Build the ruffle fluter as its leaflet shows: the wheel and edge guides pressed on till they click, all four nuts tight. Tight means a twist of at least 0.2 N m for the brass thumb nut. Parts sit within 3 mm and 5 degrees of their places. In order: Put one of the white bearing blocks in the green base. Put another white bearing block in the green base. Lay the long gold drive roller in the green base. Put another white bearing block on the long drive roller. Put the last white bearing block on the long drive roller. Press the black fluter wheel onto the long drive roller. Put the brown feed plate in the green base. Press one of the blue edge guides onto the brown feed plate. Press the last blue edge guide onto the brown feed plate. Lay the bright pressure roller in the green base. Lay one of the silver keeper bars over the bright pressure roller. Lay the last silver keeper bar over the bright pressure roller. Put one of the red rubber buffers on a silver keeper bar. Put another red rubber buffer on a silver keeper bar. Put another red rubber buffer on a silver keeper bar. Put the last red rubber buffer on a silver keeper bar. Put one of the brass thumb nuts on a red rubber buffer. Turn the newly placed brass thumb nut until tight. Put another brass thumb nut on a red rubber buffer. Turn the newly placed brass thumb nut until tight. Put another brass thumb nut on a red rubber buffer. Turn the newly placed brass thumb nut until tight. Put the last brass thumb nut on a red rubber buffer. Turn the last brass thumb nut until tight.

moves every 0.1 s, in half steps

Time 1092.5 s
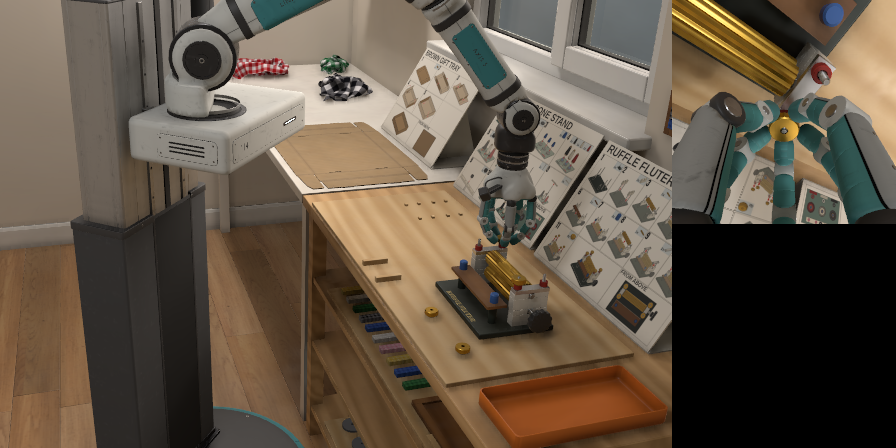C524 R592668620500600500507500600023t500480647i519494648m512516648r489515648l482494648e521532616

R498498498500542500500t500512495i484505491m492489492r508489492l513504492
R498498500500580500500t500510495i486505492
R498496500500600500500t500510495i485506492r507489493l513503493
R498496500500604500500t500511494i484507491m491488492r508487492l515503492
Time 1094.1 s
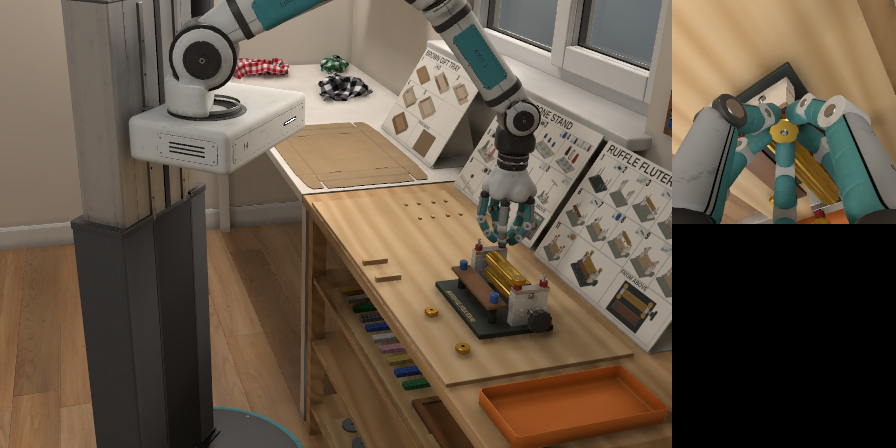C524 R592668620500600499521500402020t500483646i517493647m512514646r491515646l483495646e521532616

R500496498500594498500t500511494i486509491m491489492r506485491l515502492
R500496498500586500500t500512494i484510490m489488491r506483490l517501491
R500496498500582500500t500513493i484512489r506482489l518501490
R498496498500580498500m487488491r505481489l518500490
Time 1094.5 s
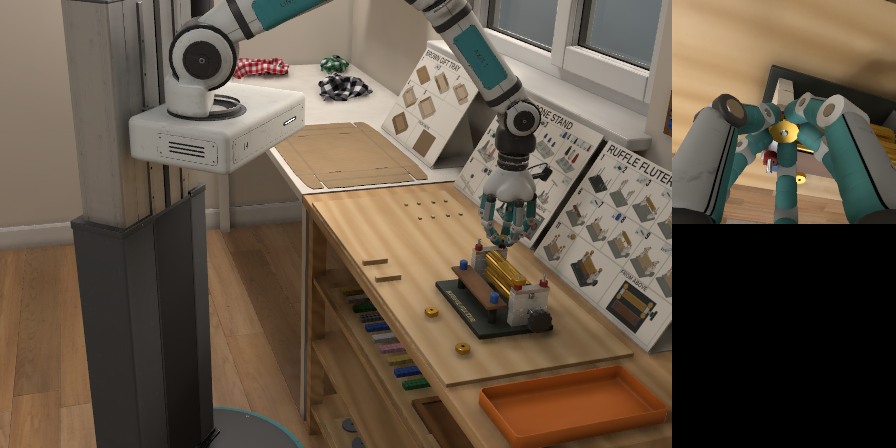C524 R592668621499600500456499410020t500483646i516492647m513513646r492517646l483495646e521532616

R498496498500580498500i484513489m487489491
R498496498500580500500m485490491r502479489l519498490
R498496500500580500500i485513490m484493492r501478489l520495490
R498496500500576500500i486514490m483495492l521493490
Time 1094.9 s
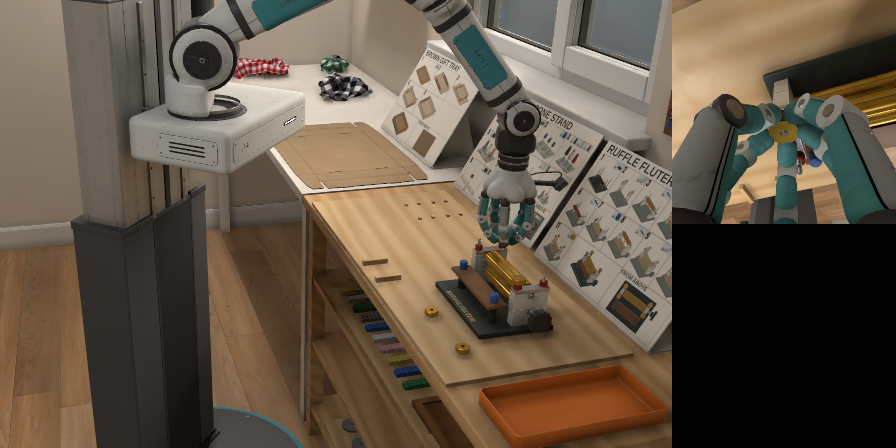C524 R592668620500600500413499450020t500483646i515492646m515510646r491516646l482498646e521532616

R498496500500548500500i486515489m482495491l521492489
R498496498500518500500i486516489m480496491l521491489
Rt500511494i487516490l518502490
R494496501i489515491r504477488l512509493
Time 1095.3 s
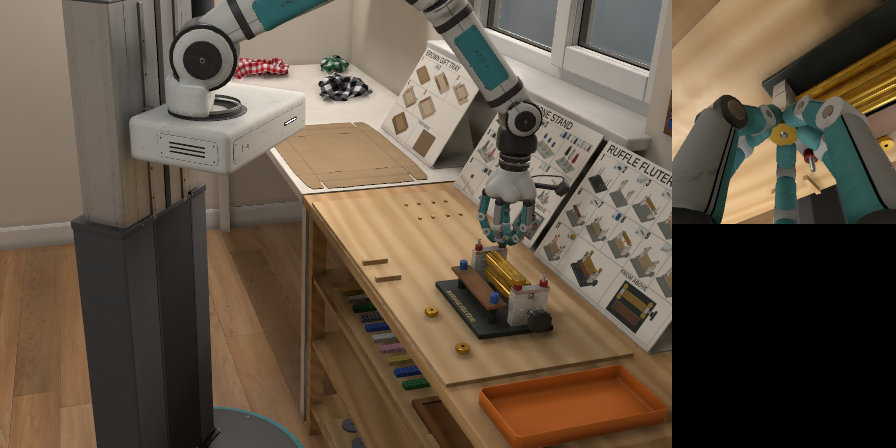C524 R593668620500600500405500469020t500484646i514494645m514511646r490518647l488488644e521532616

R496498500500500500500i490514492r504476488l512510493
Rt501510494m481495491l512510492
Rt501510494l513511491
hold
Rt501508496i492510494m483495492r505478489l512508493
R492496501500502500500t500503498i497504498m494497497r503491496l505504497
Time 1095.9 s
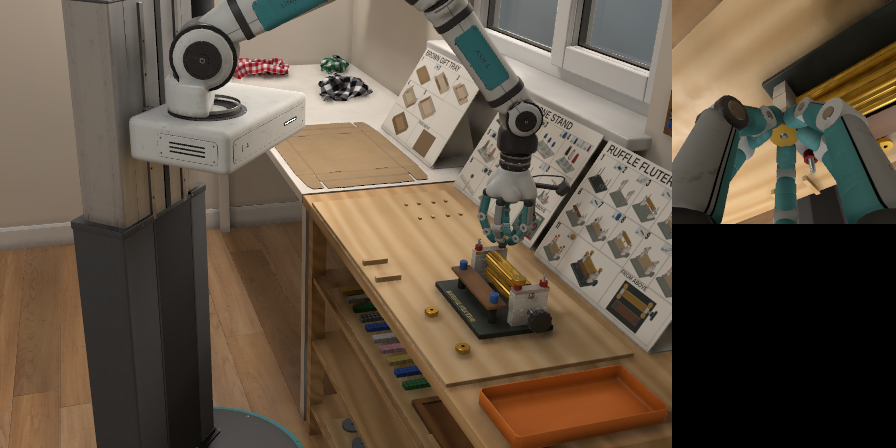C524 R593668620500600500405500468021t500485645i514495645m513512646r489519647l487489645e522532616

R490496503500504500500t500499500i501500500m500499500r500499500l500499500
Rm500501500r499500500l499500500
R492496501i500501499r498500500l499500500
R494486501t500500499i500502499m498502499r498501500l499500500
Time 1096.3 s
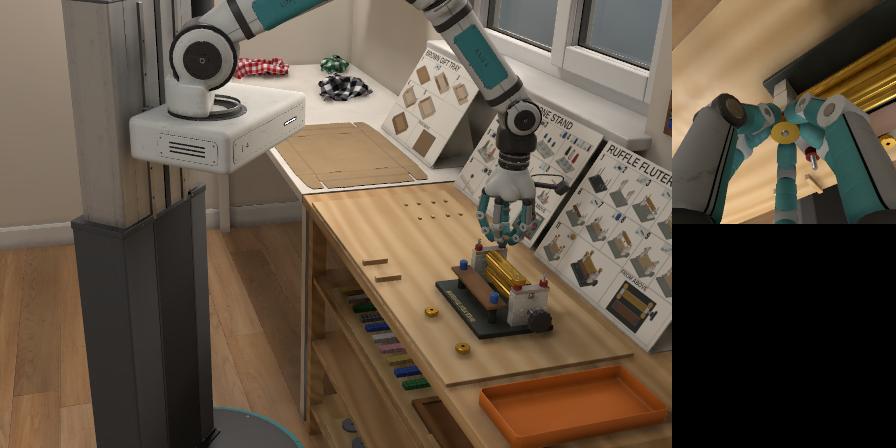C524 R592668620500600500405500470025t500482646i516492646m516513647r489520648l486488645e521532616

R494472499t500498499i501501499m499503499r498502500l498500500
R494456497500496500500t500494500i506500499m501506499r496504500l493500500
R493448491500490500500t500490501i511498500m503509500r494505499l489501501
R488462477500474500500t500488501i512497501m504510501r494506499l487501501
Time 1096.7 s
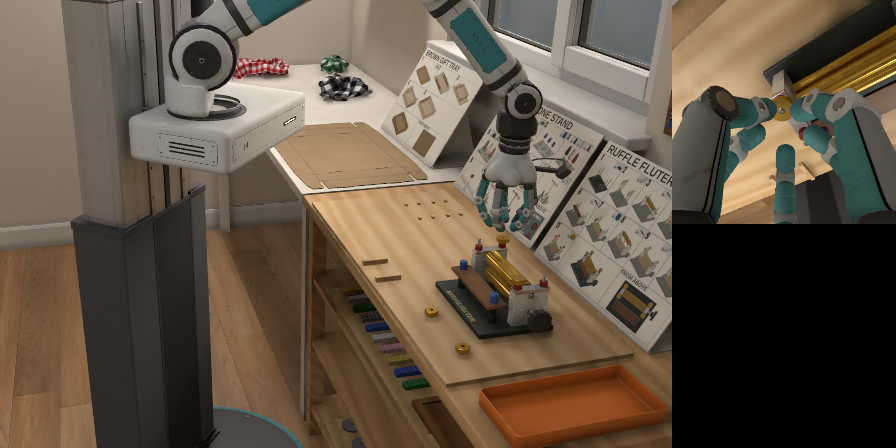C524 R592659619500600500407500464037t500475646i523492645m517520646r484524647l478489646e518527615

R482482464500458500500r496503499
R477494450500442500500i505498501r498501500l494501501
R472496438500430500500m500502500
R469498433500424500500
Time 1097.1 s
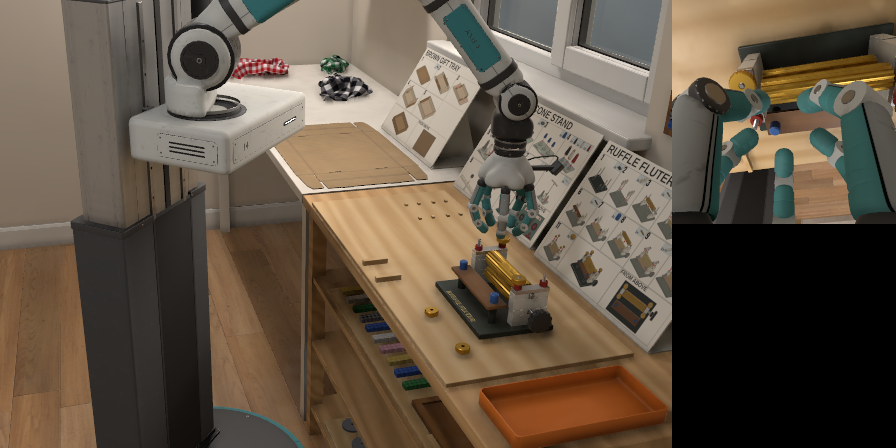C524 R587658608500600500432500427047t500468646i530490647m519525646r481526647l470490647e515523610

R469498431500420500500i501500500
R469498433500420500500
R467498433500420500500
R469498433498420500500
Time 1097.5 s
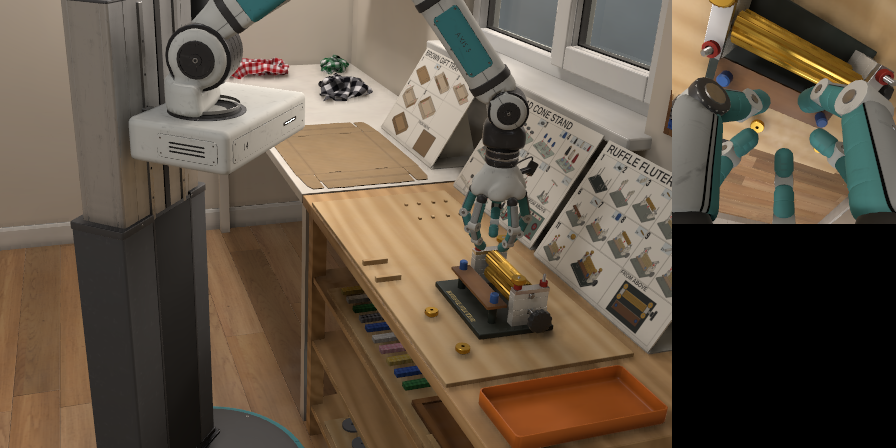C524 R580658593500600500486500401048t500468646i530490647m519526646r481526647l470490647e512520603

R469498433498420500500
R469502433500420502500
R469510431500420502500
R469530431500420500500
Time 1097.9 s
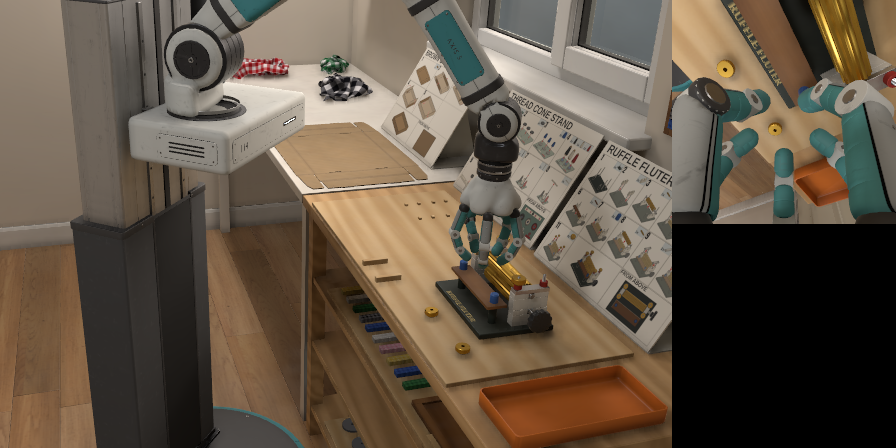C524 R574660578500600500545500411048t500468646i530490647m519526646r481526647l470490647e510519596

R467552433500420500500
R467566433500422500500
R469572433498422500500
R472574436498426500500
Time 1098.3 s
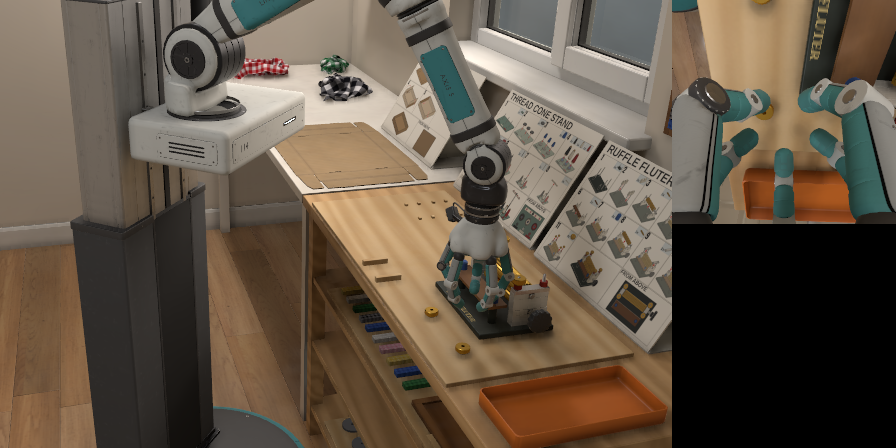C524 R567675564499600500587501451048t500468646i530490647m519526646r481526647l470490647e513526586

R475570446500436500500
R480554460500454498500
R488534475500470498500
R493516489498486500500
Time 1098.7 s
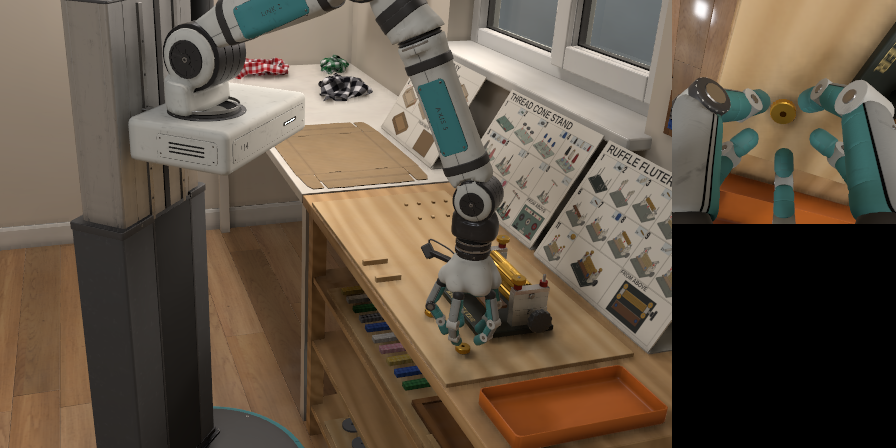C524 R564685556500600500598500480048t500468646i530490647m519526646r481526647l470490647e516535578

R498504496498496500500
R498498500
hold
R498498500i499500500r501499500l501500500
R500510500t500504500i496501500m498497500r503496500l504502500
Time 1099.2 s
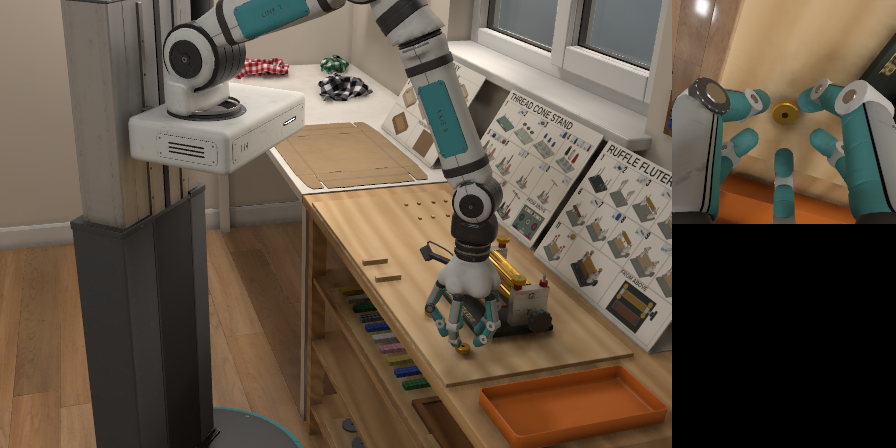C524 R564686556500600499598500481047t500468646i530490647m519526646r481526647l470490647e516536578

R500522500i495502500m497497500l505502500
R500528500502498500500t500504500i495502500m497497500r503496500l505502500
R500528500t500504500i495502500m497496500r503496500l505501500
R498520498500500498500t500504500i495501500m498496500r503496500l505501500
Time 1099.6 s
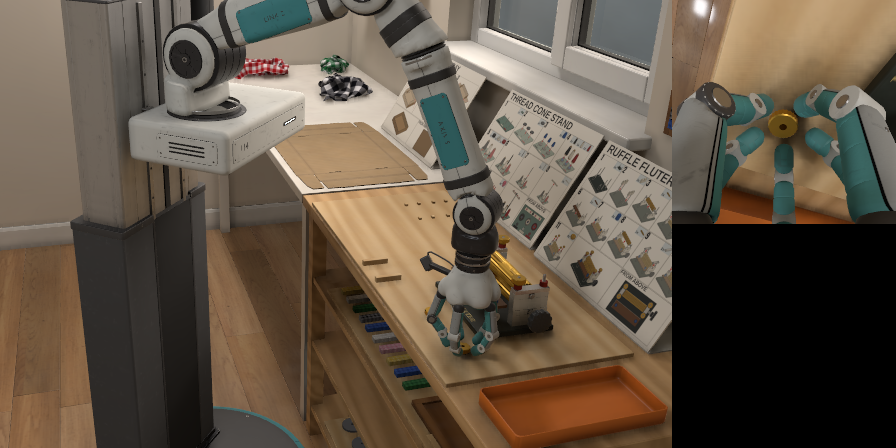C524 R565692556499600500598501481037t500473646i525492647m516522646r485521647l476492647e518540577

Rt500504500i495501500m498496500r503496500l505502500
Rt500504500i495502500m497496500r503496500l505502500
R498498500t500504500i495502500m497496500r503496500l505502500
Rt500504500i495502500m497496500r503495500l505502500
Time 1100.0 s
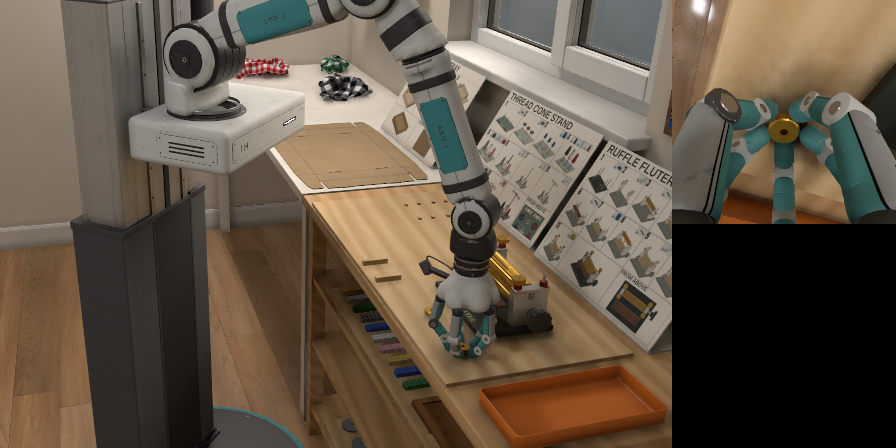C524 R565693556500600500598500481026t500479646i519494647m513517647r488517647l481494647e519541577

Rt500504500i495502500m497496500r503495500l503501500
Rt500505500i499500499m497496500r500500499l501500499
Rt500503498i493502496m497496497r504494496l507502496
Rt500507495i486505492m493490493r509488492l514505492
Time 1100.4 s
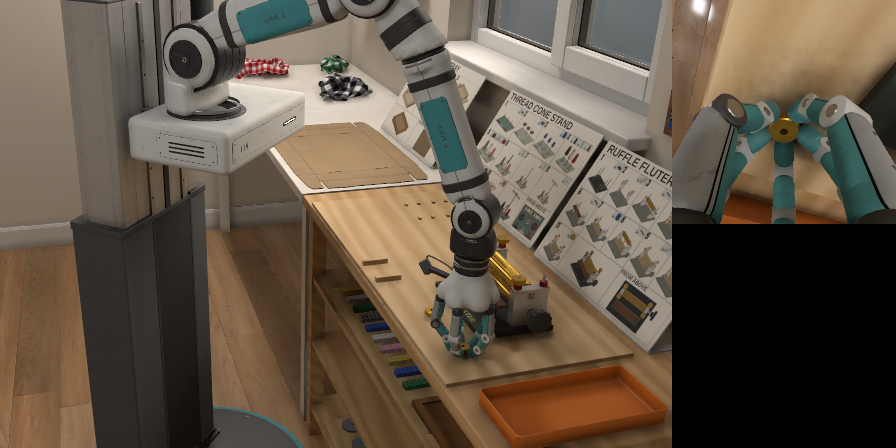C524 R565693556500600500598500481022t500481647i518494647m511515647r488516647l482494647e519541577

Rt500512493i481506489m489485489r513483489l520507489
Ri481506489r512484489l520507489
R498486500l519506489
R498470500500498500500l518506489
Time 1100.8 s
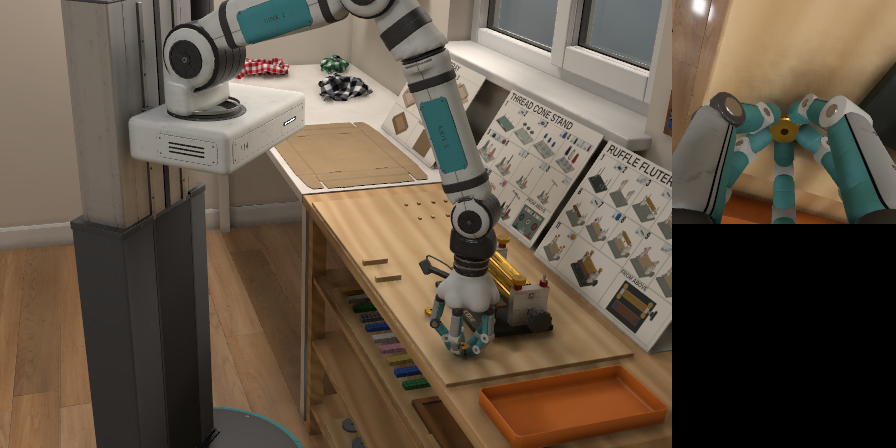C524 R565692556500600500598500481020t500482646i518494647m511514646r490514647l484495647e518540577

R501444506500490500500t500511494i480506489
R501424514500478500500
R505412528500460500500
R508410539500442500500
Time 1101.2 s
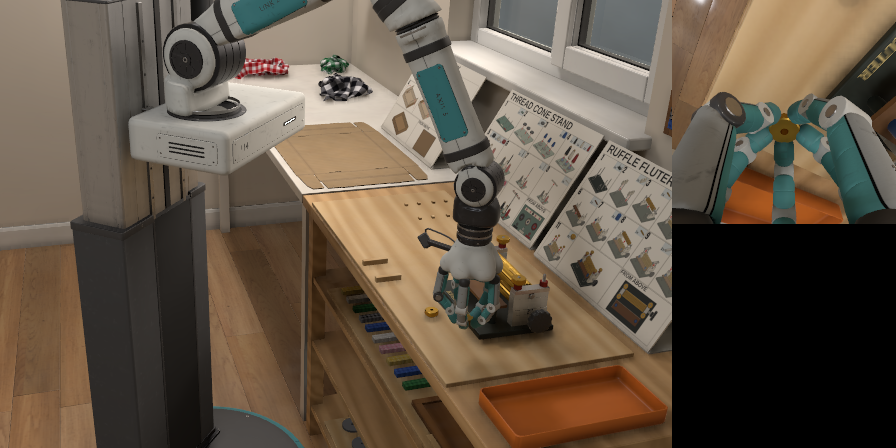C524 R565677559501600500600499499020t500482646i518495647m511514646r490514647l484494647e513529582

R509414547500430502500
R511424551502424502500
R511446553502422500500
R511472553500420500500
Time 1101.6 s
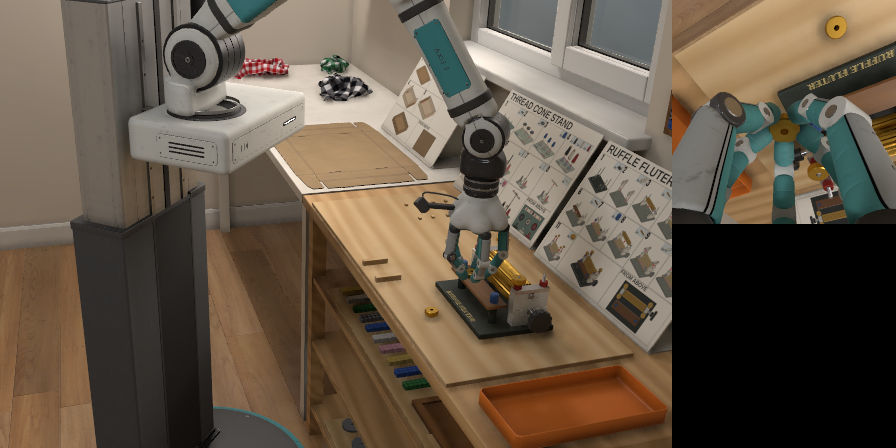C524 R568661570500600500585500552020t500482646i518495647m511514646r490514647l484494647e508518590

R511490553500420500500
R511496553500420500500
R511498553502420500500
R511498553502420500500
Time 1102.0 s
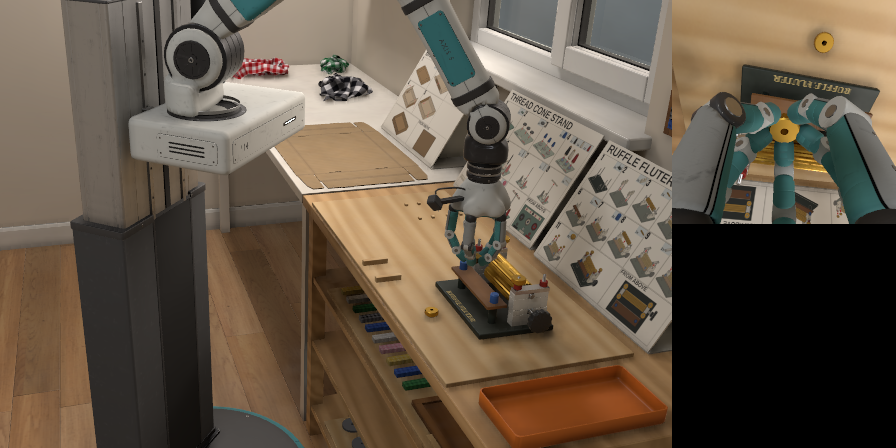C524 R571660582500600500540500592020t500482646i518495647m511514646r490514647l484494647e509518596

R511498553500420500500
R511496553500420500500
R511498553502420500500i480505488m488487489
R511498553502420498500
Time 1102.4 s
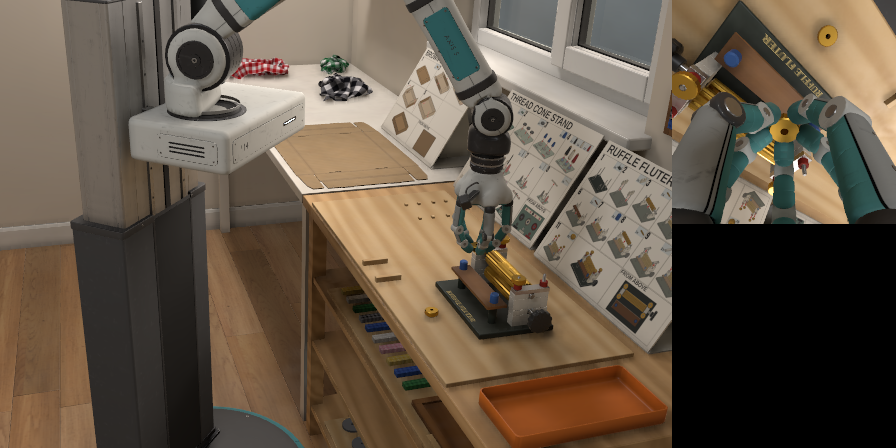C524 R574660594499600500480500598020t500482646i518494647m511514646r490514647l484494647e511518602

R509498553500420498500
R509496553500420500500
R511498553500420500500
R511498551502422500500
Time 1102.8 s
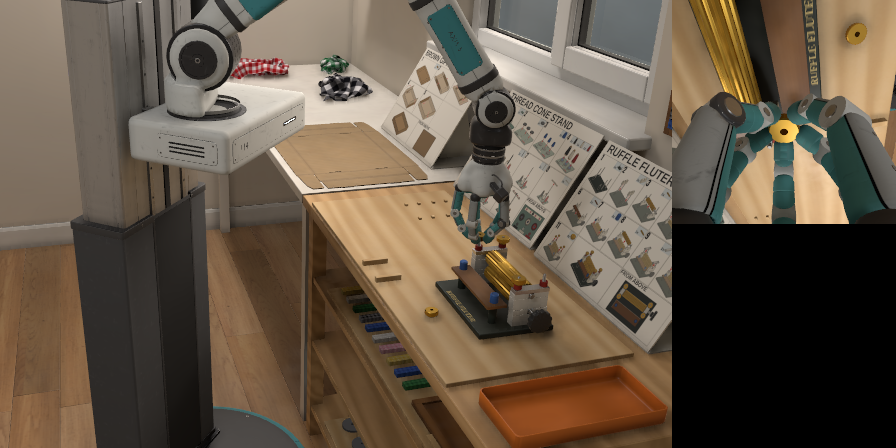C524 R577660606500600500428500569020t500482646i517494647m511514646r489514647l484494647e512519609

R509498547502428500500
R508500543500436498500
R505508532500452498500
R502514520502470500500
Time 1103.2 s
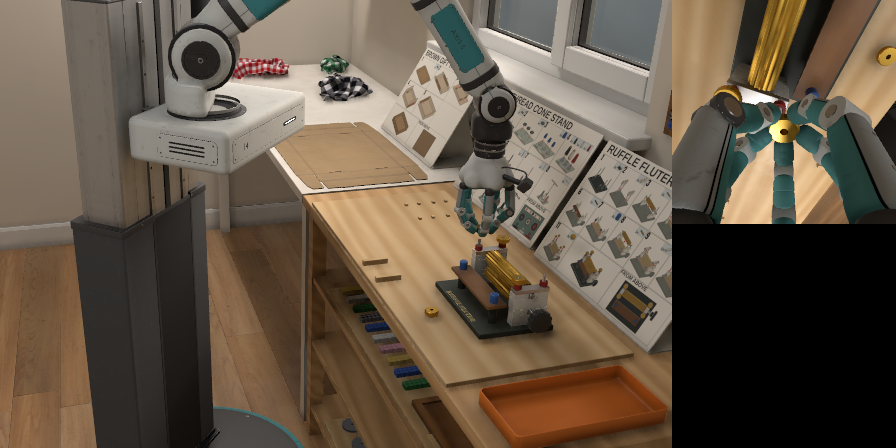C524 R579661616500600500404500528020t500482646i517494647m511514646r489514647l484494647e513520613

R501510508502486500500m489487491r512486490l518507489
hold
hold
hold
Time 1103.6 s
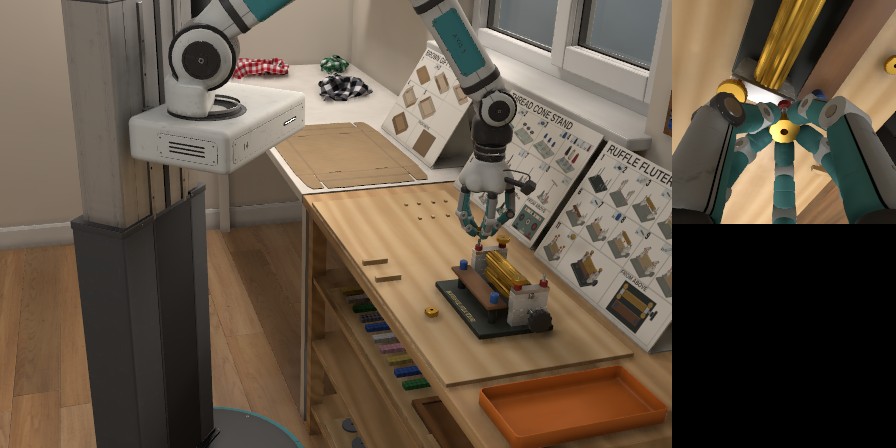C524 R580663617500600501402500522020t500482646i517494647m511514646r490515647l484495647e514521614

hold
hold
R498498496
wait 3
R496498500
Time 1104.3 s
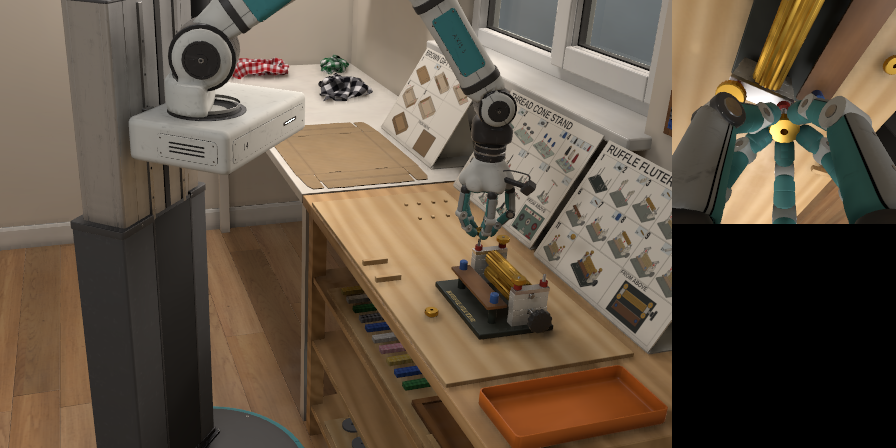C524 R580663617500600501403500522020t500482646i517494647m511514646r490515647l484495647e514521614

R496500500498498500500
R496502500
R498502502
R498502500
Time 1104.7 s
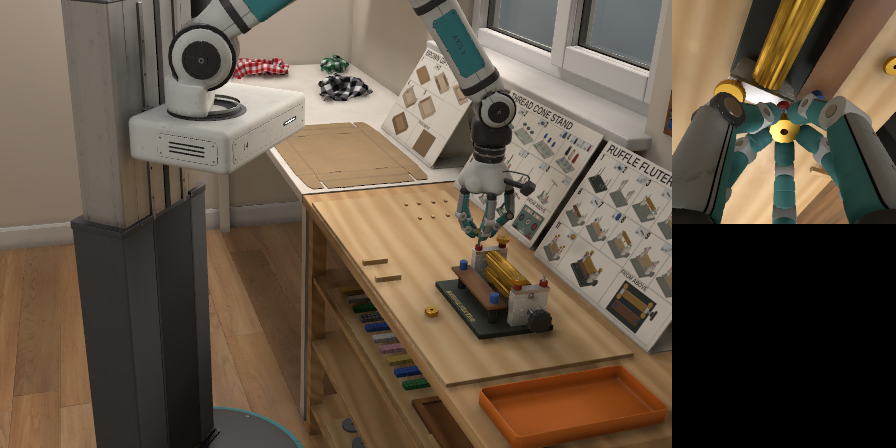C524 R579664617500600500402500521020t500482646i517494647m511514646r490515647l484495647e514522614

R498506500r511485489
R496508498
R498508500
R498508498
